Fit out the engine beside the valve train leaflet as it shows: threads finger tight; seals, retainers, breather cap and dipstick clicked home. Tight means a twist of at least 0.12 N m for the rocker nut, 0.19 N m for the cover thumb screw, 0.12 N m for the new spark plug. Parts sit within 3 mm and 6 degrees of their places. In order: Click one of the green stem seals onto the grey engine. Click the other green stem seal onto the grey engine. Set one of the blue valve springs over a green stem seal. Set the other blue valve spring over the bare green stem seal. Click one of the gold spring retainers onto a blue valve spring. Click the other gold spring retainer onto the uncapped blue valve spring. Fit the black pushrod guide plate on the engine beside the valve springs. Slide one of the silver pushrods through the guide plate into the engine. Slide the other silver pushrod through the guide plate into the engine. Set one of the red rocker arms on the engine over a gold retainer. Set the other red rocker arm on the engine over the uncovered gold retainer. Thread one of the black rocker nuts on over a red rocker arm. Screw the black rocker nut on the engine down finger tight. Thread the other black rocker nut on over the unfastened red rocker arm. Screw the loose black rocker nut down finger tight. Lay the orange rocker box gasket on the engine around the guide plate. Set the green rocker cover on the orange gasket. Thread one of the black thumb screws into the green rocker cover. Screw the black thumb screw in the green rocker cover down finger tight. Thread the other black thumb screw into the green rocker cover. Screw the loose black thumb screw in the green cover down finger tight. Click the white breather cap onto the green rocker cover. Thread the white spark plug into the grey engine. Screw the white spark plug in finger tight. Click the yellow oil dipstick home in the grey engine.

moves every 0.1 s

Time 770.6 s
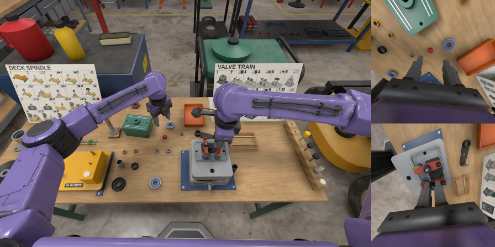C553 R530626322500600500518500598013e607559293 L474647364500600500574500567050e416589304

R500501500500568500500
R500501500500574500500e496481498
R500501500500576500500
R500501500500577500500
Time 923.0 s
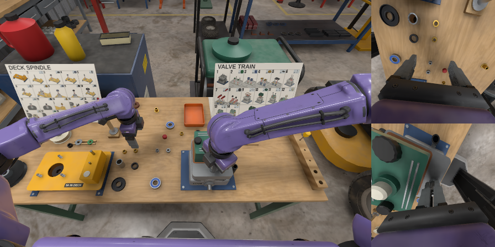C553 R525633303500600500547500412010e596534290 L449647341500600500499500600080e387581286

R500500501500578500500
R500500501500578500500e476471490
R500500501500578500500
R500500501500578500500e471472487
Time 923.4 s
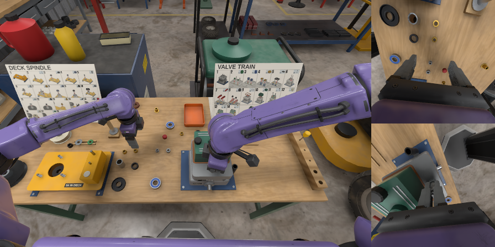C553 R525633303500600500465500406010e588525287 L449647341500600500499500600080e387581286

R500500501500577500500
R500500501500577500500
R500500501500577500500e464474482
R500500501500578500500
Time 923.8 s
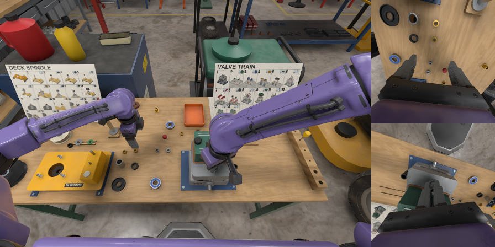C553 R525633303500600500407500463010e578516282 L449647341500600500499500600080e387581286

R500500501500578500500
R500500500500578500500e461481480
R500500501500573500500
R500500501500554500500
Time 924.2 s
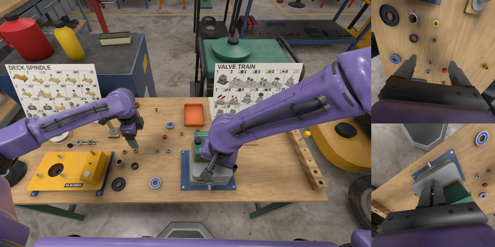C553 R525633303500600500410500543010e566510275 L449647341500600500499500600080e387581286

hold
R500500501500513500500
hold
hold
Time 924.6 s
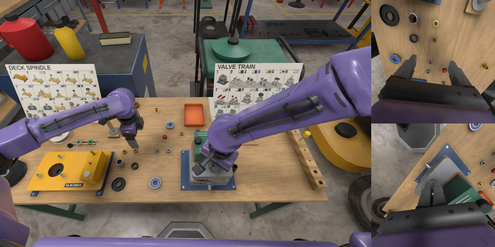C553 R525633303500600500419500559010e562509274 L449647341500600500499500600080e387581286

hold
R500500501500500500510
R500500501500500500509
hold
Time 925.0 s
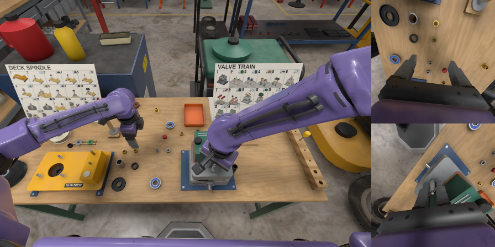C553 R525633303500600500419500559019e562509273 L449647341500600500499500600080e387581286

hold
R500500499500495500500
R500500499500476500500
R500500499500454500500e524509512
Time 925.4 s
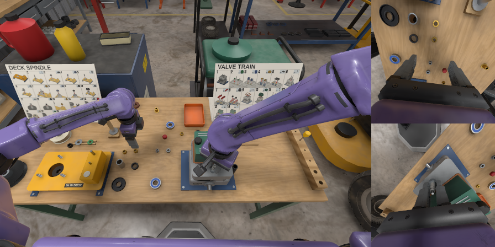C553 R525633303500600500413500549019e563509274 L449647341500600500499500600080e387581286

R500500500500436500500
R501500500500427500500
R501500500500424500500e540521520
R500500500500423500500
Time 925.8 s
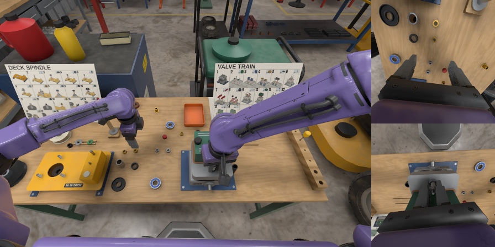C553 R525633303500600500403500474019e573513279 L449647341500600500499500600080e387581286

R500500500501423500500e539527520
R500500501501423500500
R500500501501423500500e534530516
R500500501500423500500
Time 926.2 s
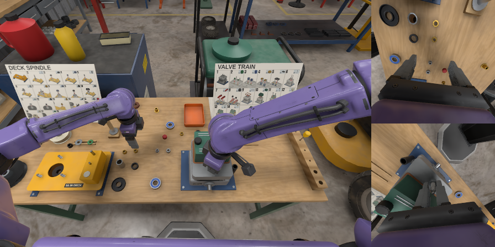C553 R525633303500600500455500411019e585522285 L449647341500600500499500600080e387581286

R500500500500423500500e529531513
R500500500500423500500
R500500500500423500500e523530510
R500500500500423500500
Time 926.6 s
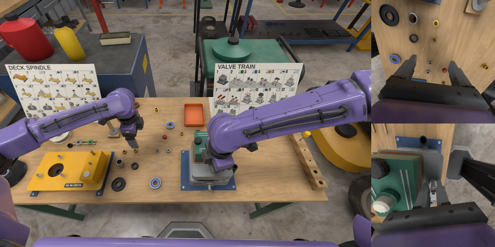C553 R525633303500600500536500407019e593531289 L449647341500600500499500600080e387581286

R500500500500423500500e519529508
R501500500501423500500
R501500500501423500500e516527506
R501500500500423500500
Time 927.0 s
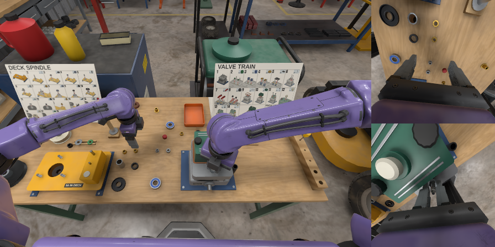C553 R525633303500600500593500464019e599540291 L449647341500600500499500600080e387581286

R500500500500423500500e512527505
R500500500500423500500
R500500500500423500500
R500500500500423500500e509524503
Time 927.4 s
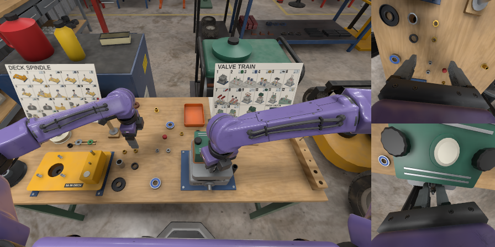C553 R525633303500600500589500545019e602548293 L449647341500600500499500600080e387581286

R500500500500423500500
R500500500500422500500
R500500500500422500500e509523501
R500500500500425500500
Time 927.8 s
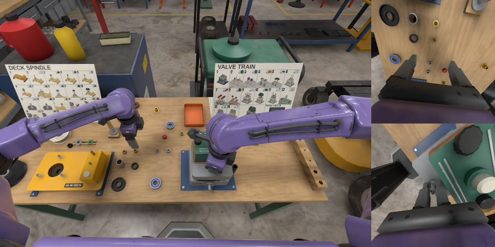C553 R525633303500600500526500596019e605554293 L449647341500600500499500600080e387581286

R500500500500438500500
R500500500500455500500
R500500500500473500500
hold
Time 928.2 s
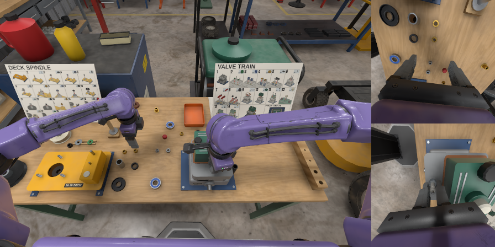C553 R525633303500600500478500598019e606559294 L449647341500600500499500600080e387581286

hold
R500500500500499500481
hold
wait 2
R500500501500501500500
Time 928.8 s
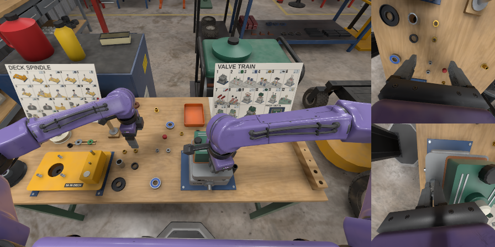C553 R525633303500600500476500597010e606559294 L449647341500600500499500600080e387581286

R500501501500508500500
R500501501500518500500
R500501501500537500500e499494500
R500501501500555500500
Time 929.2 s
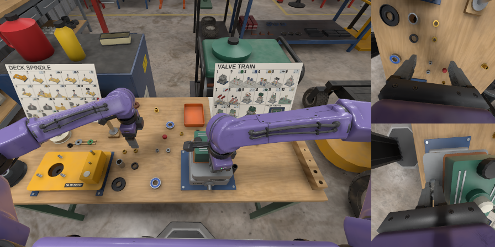C553 R525633303500600500491500600010e606558294 L449647341500600500499500600080e387581286

R500501501500568500500
R500501501500574500500e494481499
R500501501500577500500
R500501501500578500500e493481498
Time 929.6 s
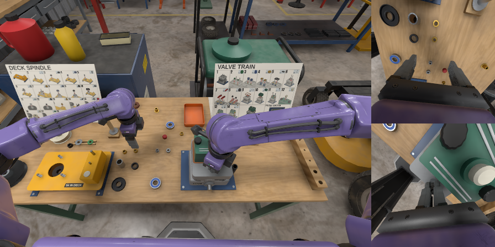C553 R525633303500600500562500579010e604553294 L449647341500600500499500600080e387581287

R500501501500578500500
R500501501500578500500
R500501501500578500500e489478497
R500501501500578500500
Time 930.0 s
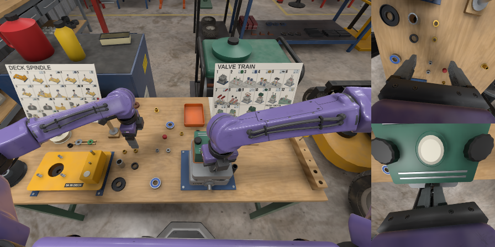C553 R525633303500600500600500506010e601545293 L449647341500600500499500600080e387581287

R500501501500578500500e488477496
R500501501500577500500
R500501501500578500500e484474494
R500501501500578499500
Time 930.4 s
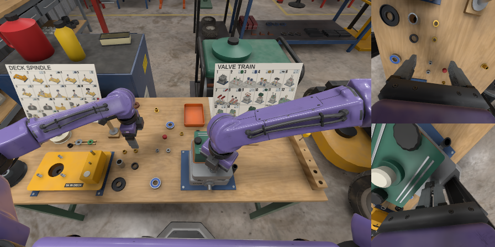C553 R525633303500600500572500430010e597538291 L449647341500600500499500600080e387581287

R500501501500578499500e481473493
R500501501500578500500
R500501501500577500500
R500500501500577500500e474471489
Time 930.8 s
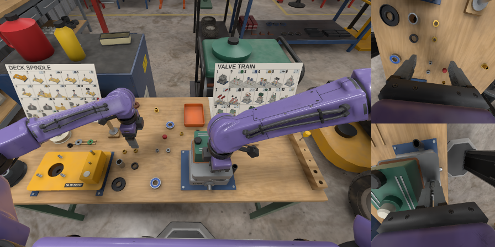C553 R525633303500600500496500400010e591529288 L449647341500600500499500600080e387581286

R500500501500577500500
R500500501500578500500e469472486
R500500500500578500500
R500500500500578500500
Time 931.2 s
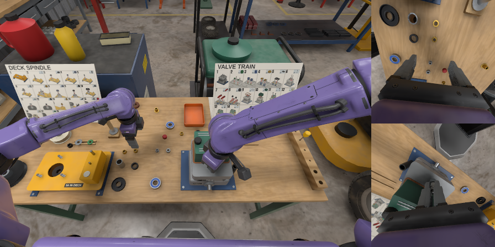C553 R525633303500600500423500436010e582520284 L449647341500600500499500600080e387581286

R500500500500578500500e462475482
R500500500500577500500
R500500500500577500500
R500500500500573500500
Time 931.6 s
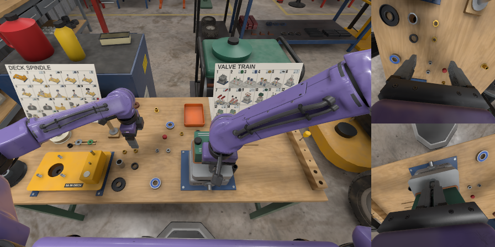C553 R525633303500600500401500515010e570512278 L449647341500600500499500600080e387581286

R500500500500554500500e474490487
R500500501500532500500
hold
hold
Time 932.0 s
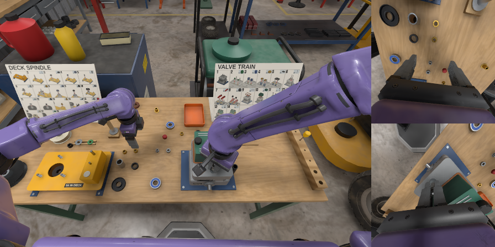C553 R525633303500600500419500558010e563509274 L449647341500600500499500600080e387581286

hold
hold
R500500501500500500510
R500500500500500500509
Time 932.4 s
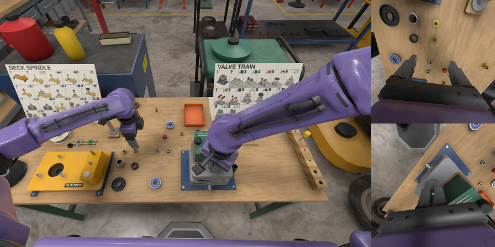C553 R525633303500600500419500559020e563509274 L449647341500600500499500600080e387581286

R500500500
hold
R500500499500495500500
R500500500500476500500
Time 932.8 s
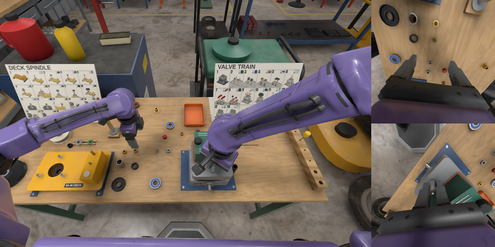C553 R525633303500600500419500558019e563509274 L449647341500600500499500600080e387581286

R500500500500454500500
R500500500500436500500e533515517
R501500500500427500500
R501500500500424500500
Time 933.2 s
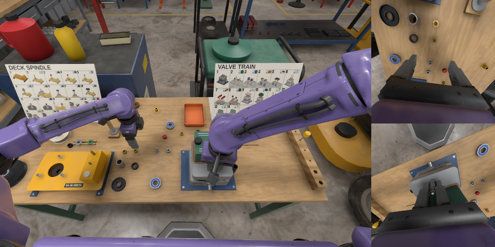C553 R525633303500600500400500505019e572513279 L449647341500600500499500600080e387581286

R501500500500423500500e539526519
R500500501500423500500
R500500501500423500500e536530518
R500500501501423500500
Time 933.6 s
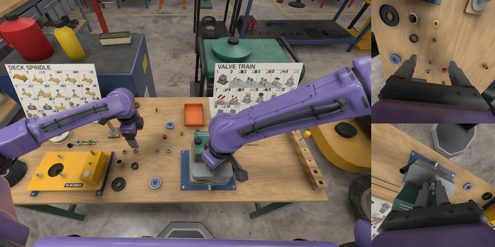C553 R525633303500600499429500429019e583521285 L449647341500600500499500600080e387581286

R500500500501423500500e530531514
R500500500500423500500
R500500500500423500500
R500500500500423500500e522531510
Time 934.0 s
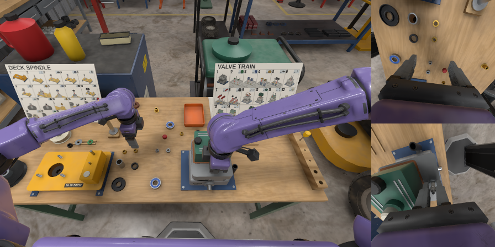C553 R525633303500600500505500400019e592530289 L449647341500600500499500600080e387581286

R500500500500423500500
R500500500500423500500
R500500500500424500500e517526506
R500500500500428500500
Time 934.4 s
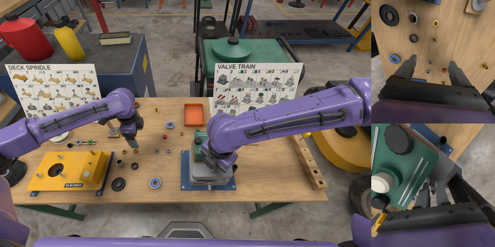C553 R525633303500600500577500437019e598539291 L449647341500600500499500600080e387581286

R500500500500436500512
R500500500500455500500
hold
R500500500
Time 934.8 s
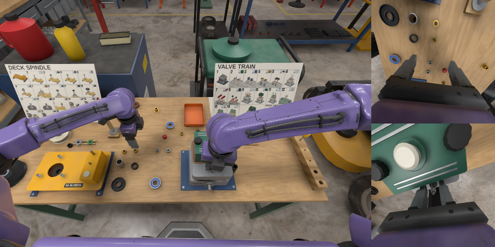C553 R525633303500600500599500488031e600544292 L449647341500600500499500600080e387581286

R500501500
R500505500500499500500
R500509500
R501511500
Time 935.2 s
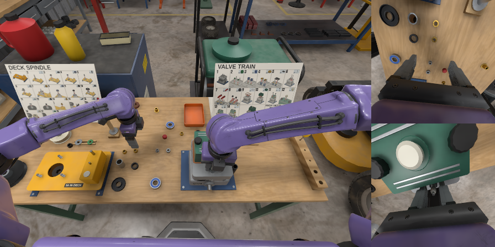C553 R525634303500600500600500491031e600544293 L449647341500600500499500600080e387581286

R500511500e501509504
R500509500e502508503
R500506500
hold
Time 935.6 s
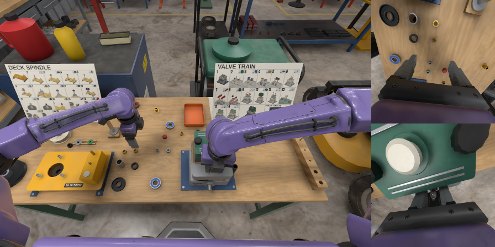C553 R525637303500600500600500491031e600547294 L449647341500600500499500600080e387581286

hold
hold
R500500500500500500495
hold
